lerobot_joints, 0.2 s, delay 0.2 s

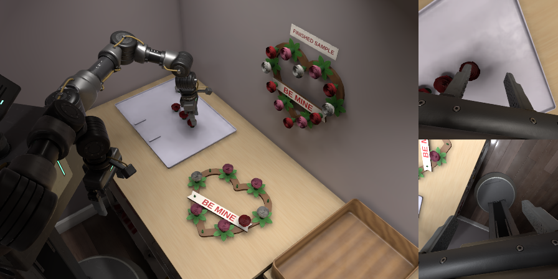R joints 135 0 -87 116 -69 41 -145, 316 21 418, 0 0 -100, 0 -100 0, 110. L joints 88 89 -106 88 -65 0 96, 361 678 93, 13 1 -99, 12 -99 1, 57. Torso joints 772. Base. Camera 700 -454 1190, -16 67 -72, 98 22 -2
{"right_j1.pos": 135.4, "right_j2.pos": 0.3, "right_j3.pos": -86.7, "right_j4.pos": 116.0, "right_j5.pos": -68.7, "right_j6.pos": 41.2, "right_j7.pos": -144.8, "right_grip.pos": 100, "left_j1.pos": 88.4, "left_j2.pos": 89.4, "left_j3.pos": -106.2, "left_j4.pos": 88.1, "left_j5.pos": -64.8, "left_j6.pos": 0.1, "left_j7.pos": 95.9, "left_grip.pos": 52, "t1.pos": 771.8, "forward.pos": 0.0, "left.pos": 0.0, "turn_left.pos": 0.0}

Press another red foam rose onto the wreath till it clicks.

{"right_j1.pos": 135.4, "right_j2.pos": 0.3, "right_j3.pos": -86.8, "right_j4.pos": 115.9, "right_j5.pos": -68.7, "right_j6.pos": 41.2, "right_j7.pos": -144.9, "right_grip.pos": 100, "left_j1.pos": 91.4, "left_j2.pos": 97.2, "left_j3.pos": -112.6, "left_j4.pos": 80.6, "left_j5.pos": -59.6, "left_j6.pos": 4.6, "left_j7.pos": 81.2, "left_grip.pos": 52, "t1.pos": 771.8, "forward.pos": 0.0, "left.pos": 0.0, "turn_left.pos": 0.0}
